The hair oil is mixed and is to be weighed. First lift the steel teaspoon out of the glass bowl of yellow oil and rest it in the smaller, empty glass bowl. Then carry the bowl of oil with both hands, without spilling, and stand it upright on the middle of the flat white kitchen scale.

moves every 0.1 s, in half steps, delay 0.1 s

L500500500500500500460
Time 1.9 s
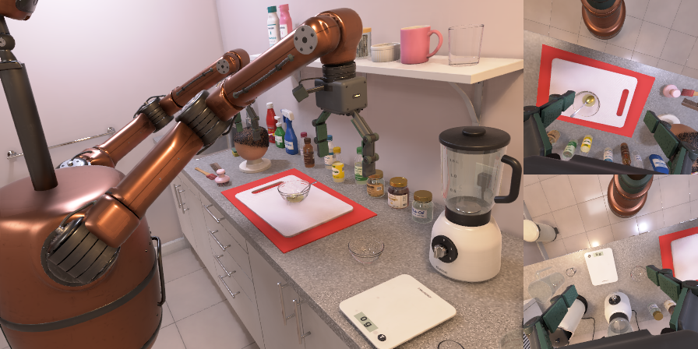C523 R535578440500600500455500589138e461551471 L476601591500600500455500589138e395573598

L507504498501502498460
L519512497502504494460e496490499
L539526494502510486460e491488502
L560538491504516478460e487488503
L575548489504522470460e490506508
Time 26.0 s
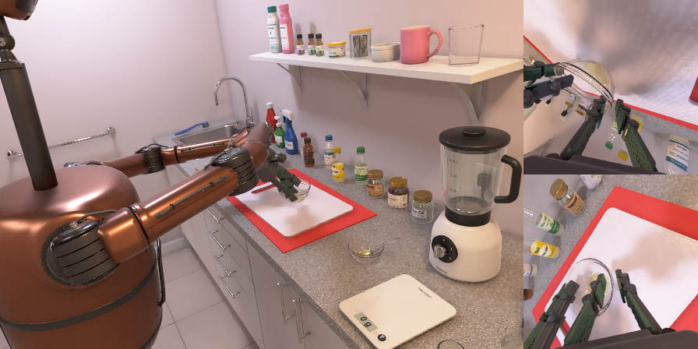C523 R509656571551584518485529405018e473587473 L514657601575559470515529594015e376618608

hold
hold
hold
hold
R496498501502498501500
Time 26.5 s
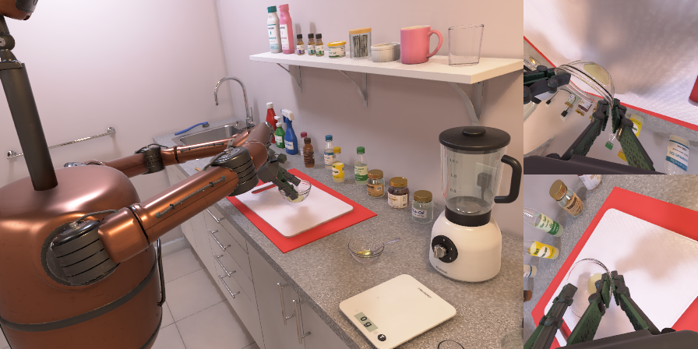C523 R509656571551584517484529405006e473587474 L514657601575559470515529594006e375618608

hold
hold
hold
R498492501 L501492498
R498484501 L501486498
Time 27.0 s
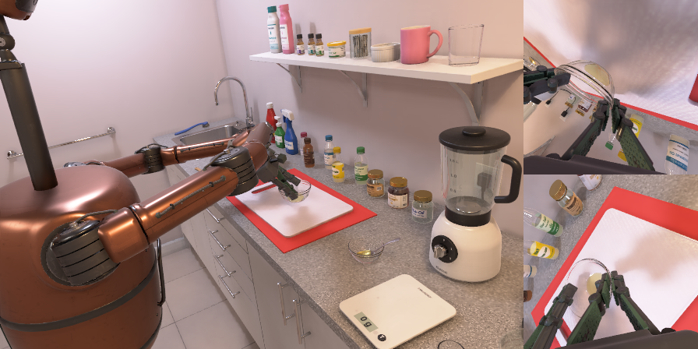C523 R509656571551584517484529406006e473587474 L514657601575559470515529595006e375618608

R498472499 L501472498
R498462499 L501462498
R498460499 L501460498
R498466499 L501466498
R498476499 L502478499
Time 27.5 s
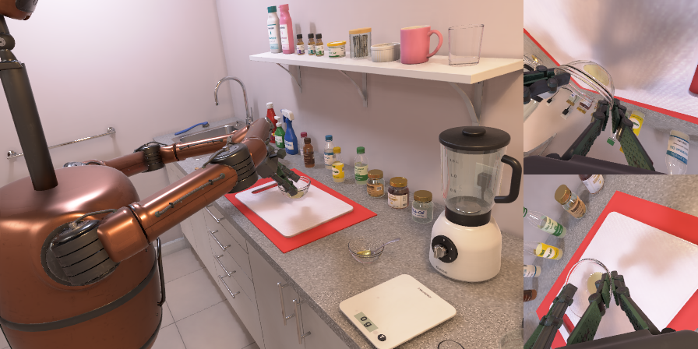C523 R509650571551584517484529406006e473584473 L514651601575559470515529595006e375616608

L502488499
hold
hold
L501498498
hold
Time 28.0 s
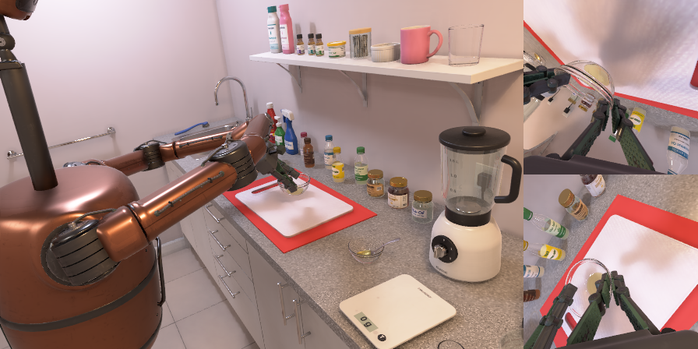C523 R509648571551584517484529406006e473583473 L514649601575559470515529594006e376615608

R499494498 L502494494
R500488492 L503488488
R504480478 L508478477
R508470463 L512470462
R515464444 L520462441
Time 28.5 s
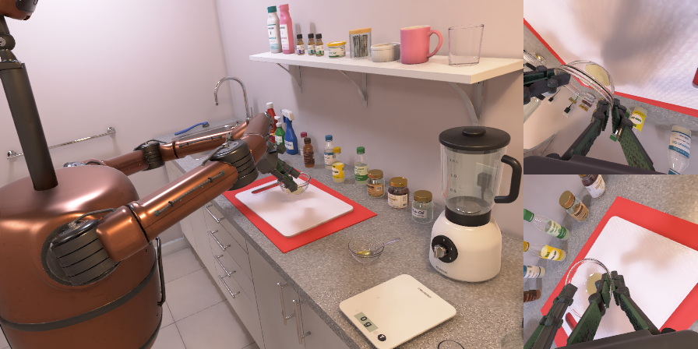C523 R510646569551584517484529406006e475582470 L515647599575559470515529595006e376614608

R522460423 L527460420e526482495
R530464402 L535464400
R534472387 L539472384
R537482377 L541482374
R538490373 L542488371
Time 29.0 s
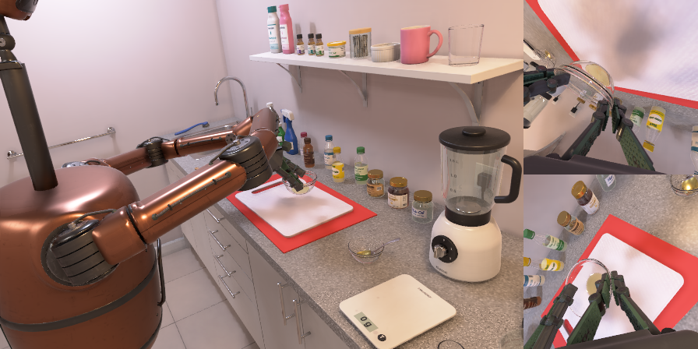C523 R516640552551584518484529406006e486576451 L521641581575559471514529595006e383612606

R538494371 L543494369
R538498371 L543496369
R538498371 L543498369e568514460
R538498371 L543498369
R538498371 L543498369
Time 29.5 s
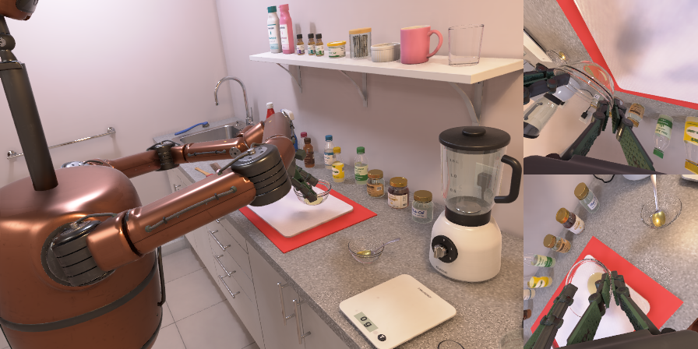C523 R525639525551584518484529406006e493574424 L529640554575560471514528595006e396615599

R538498373e504492375 L542498371
R538500373 L542498371
R538498373 L542496371
R536500371 L540498370
R538500371 L540498370
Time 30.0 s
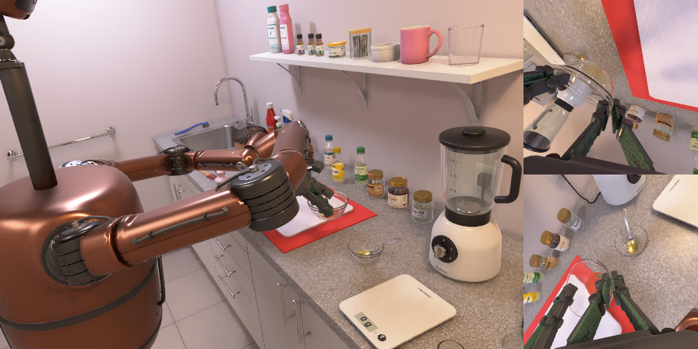C523 R533639498551584518484529406006e493573398 L538640528575560471515528595006e412618586

R538500373 L542498371e570508421
R538498373e464498385 L542498371e568504416
R538500373 L542498371e565500412
R538498373 L540498370
R536498373 L540498372
